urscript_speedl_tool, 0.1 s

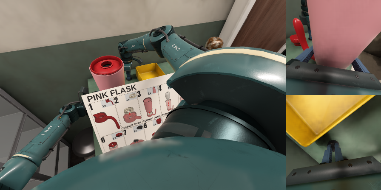R -93 524 630, 1 100 0, -5 0 -100, 11. L -140 460 399, 74 22 64, 65 1 -76, 107. Base. Head -51 48. Camera 542, 0 75 67, 100 0 0

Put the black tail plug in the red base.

speedl(in_tool([0.001, 0.000, -0.091, 0.00, 0.00, 0.00]), a=5) # right
rq_move(255) # right
speedl(in_tool([0.000, 0.000, 0.000, 0.00, 0.00, 0.00]), a=5) # left
rq_move(31) # left
set_base([0.000, 0.000, 0.00])
set_head([0.00, 0.00])
